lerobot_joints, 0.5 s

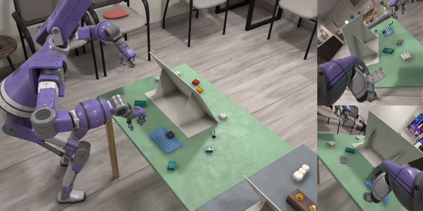R joints 119 95 -84 115 105 -54 -25, 447 -358 831, 0 0 -100, 77 64 0, 36, tips 15 21 124, 24 73 126, 6 72 125, -10 40 66. L joints 80 54 -36 135 65 -82 23, 449 130 831, 0 0 -100, -76 65 0, 16, tips 17 -25 107, 18 -67 108, 6 -45 63, -10 -43 55. Torso joints 263. Base. Camera 392 -1488 1913, 11 75 -65, 99 -15 -1
{"right_j1.pos": 119.1, "right_j2.pos": 95.0, "right_j3.pos": -84.0, "right_j4.pos": 114.7, "right_j5.pos": 104.7, "right_j6.pos": -54.5, "right_j7.pos": -25.2, "right_grip.pos": 38, "right_thumb_x.pos": 15.3, "right_thumb_y.pos": 21.1, "right_thumb_z.pos": 124.4, "right_index_x.pos": 23.8, "right_index_y.pos": 72.6, "right_index_z.pos": 125.6, "right_middle_x.pos": 6.3, "right_middle_y.pos": 71.9, "right_middle_z.pos": 125.5, "right_ring_x.pos": -10.0, "right_ring_y.pos": 40.5, "right_ring_z.pos": 66.1, "left_j1.pos": 79.6, "left_j2.pos": 54.2, "left_j3.pos": -36.4, "left_j4.pos": 134.7, "left_j5.pos": 64.6, "left_j6.pos": -82.2, "left_j7.pos": 22.9, "left_grip.pos": 17, "left_thumb_x.pos": 17.3, "left_thumb_y.pos": -25.0, "left_thumb_z.pos": 106.9, "left_index_x.pos": 17.7, "left_index_y.pos": -67.0, "left_index_z.pos": 107.5, "left_middle_x.pos": 6.4, "left_middle_y.pos": -45.1, "left_middle_z.pos": 62.6, "left_ring_x.pos": -10.0, "left_ring_y.pos": -42.9, "left_ring_z.pos": 55.4, "t1.pos": 263.1, "forward.pos": 0.0, "left.pos": 0.0, "turn_left.pos": 0.0}

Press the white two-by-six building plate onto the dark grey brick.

{"right_j1.pos": 119.1, "right_j2.pos": 95.0, "right_j3.pos": -84.0, "right_j4.pos": 114.6, "right_j5.pos": 104.8, "right_j6.pos": -54.4, "right_j7.pos": -25.3, "right_grip.pos": 38, "right_thumb_x.pos": 15.2, "right_thumb_y.pos": 21.3, "right_thumb_z.pos": 124.4, "right_index_x.pos": 24.2, "right_index_y.pos": 72.7, "right_index_z.pos": 125.6, "right_middle_x.pos": 6.3, "right_middle_y.pos": 72.5, "right_middle_z.pos": 125.4, "right_ring_x.pos": -10.1, "right_ring_y.pos": 40.7, "right_ring_z.pos": 65.4, "left_j1.pos": 79.6, "left_j2.pos": 54.2, "left_j3.pos": -36.4, "left_j4.pos": 134.7, "left_j5.pos": 64.6, "left_j6.pos": -82.2, "left_j7.pos": 22.9, "left_grip.pos": 1, "left_thumb_x.pos": 17.8, "left_thumb_y.pos": -33.4, "left_thumb_z.pos": 103.2, "left_index_x.pos": 18.5, "left_index_y.pos": -56.9, "left_index_z.pos": 103.2, "left_middle_x.pos": 6.4, "left_middle_y.pos": -44.3, "left_middle_z.pos": 63.1, "left_ring_x.pos": -9.9, "left_ring_y.pos": -42.5, "left_ring_z.pos": 55.7, "t1.pos": 263.1, "forward.pos": -0.7, "left.pos": -83.8, "turn_left.pos": 1.7}
